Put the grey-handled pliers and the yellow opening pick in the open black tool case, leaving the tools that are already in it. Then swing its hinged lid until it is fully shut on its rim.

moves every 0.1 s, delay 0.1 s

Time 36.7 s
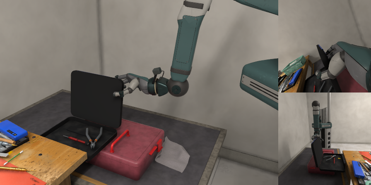C524 R472591463410525465461485591043t515507620i515587620m506544574e549499451

R485495471515493506500
R485497470516494507500i500500501
R485501469516494507500
R485505470516495504500m501500500
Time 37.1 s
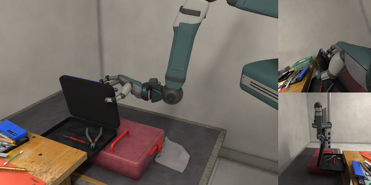C524 R467590452411525463456464582043t515507620i515587620m506544574e547503446

R486509471517495500500
R487513472518496498500
R487515473518496497500
R488518474518496496500
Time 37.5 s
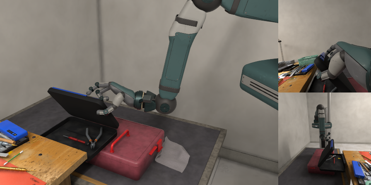C524 R460595440413535465450444567043t515507620i515587621m506544574e544509440

R489519477517496495500
R492517482514497495500
R495514487511498496500
R496513490509498497500
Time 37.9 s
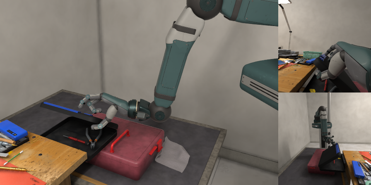C524 R456604431418549471443434548043t515507620i515587621m507544574e542514434

R495512490509498497500t500500499
R495514489511498496500
R496517489512497496500
R496518490512497496500
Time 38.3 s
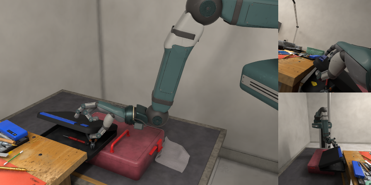C524 R454609427421557476438431538044t515507619i515587621m507544574e542516432

R496517491512497496500
R498516493511498497500
R499513494509498498500t500500501
R502508494508498498500
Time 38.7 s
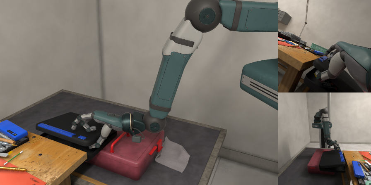C524 R453618424425564484434428522044t515506619i515587621m507544574e541522430

R505504494507498498500
R507502494t500501500
R509502495501499499500
R509501496
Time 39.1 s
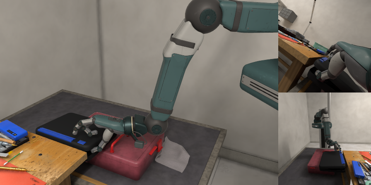C524 R455619422427567487432428516044t515506619i515587621m507544574e541521428

R508499496500499500500
R506496496500499499500
R504491497500499498500
R500484500500500496500
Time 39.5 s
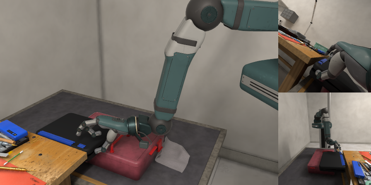C524 R458618420428568486431429515043t515507619i515587621m507544574e541520428

R496480504500501493500
R491483513500502490500
R487490521500504488500
R485497530500505487500
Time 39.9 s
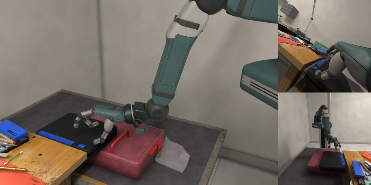C524 R455611425437577488422439518043t515507619i515587621m507544574e544507430

R485503535500506487500
R486508532499505488500
R489512525499504489500
R494512515500502493500
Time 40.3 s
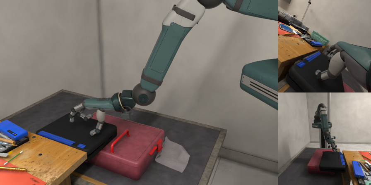C524 R450614437450586491415453524043t515507619i515587621m507544574e544506435

R498510506
R500508502
R501509501t499499500
R500510501
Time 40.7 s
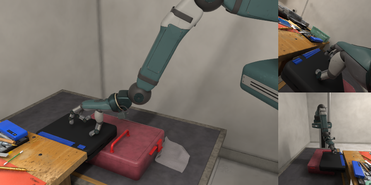C524 R450618439454588492413457525041t517509619i515587621m507544574e544508437

R499510501t498497501
Rt497496501
R500507501500500501500
Rt496495501
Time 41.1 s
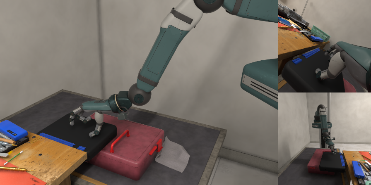C524 R450618439454588491413457525040t517510619i515587621m507544574e543509437

Rt495494501
R499505500t495493501
R501495500t494493501
R503482500t494493501
R509472500t498496500
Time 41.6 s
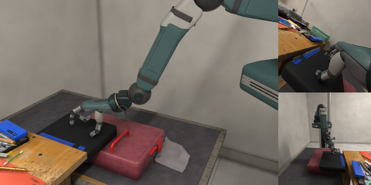C524 R450617439454588491413457525045t513505620i515587621m507544574e544508437

R514469499t502502500
R517475498
R518479498t503503500
R517482498
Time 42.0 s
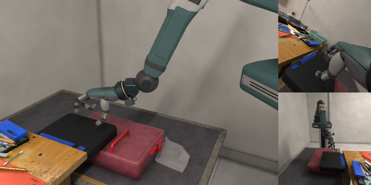C524 R456605439453588492414456525045t514506620i515587621m507544574e548496436

R514486498
R508492499
hold
hold
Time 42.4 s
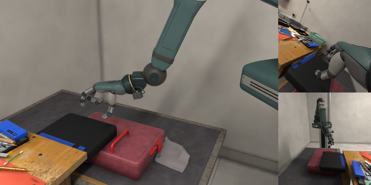C524 R461600439453588492414456525044t516507620i515587621m507544574e551489436

hold
hold
hold
R501500500
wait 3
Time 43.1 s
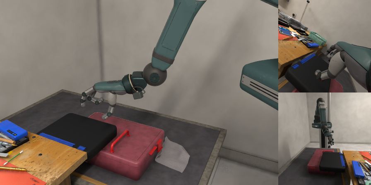C524 R461600439453588492414456525044t516507620i515587621m507544574e551489436

hold
hold
hold
hold
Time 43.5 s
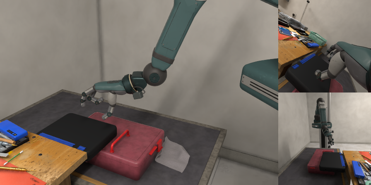C524 R461600439453588492414456525044t516507620i515587621m507544574e551489436

hold
hold
hold
hold
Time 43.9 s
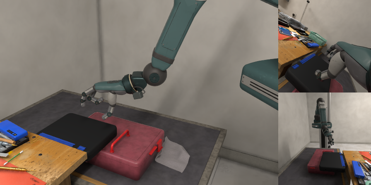C524 R461600439453588492414456525044t516507620i515587621m507544574e551489436

done
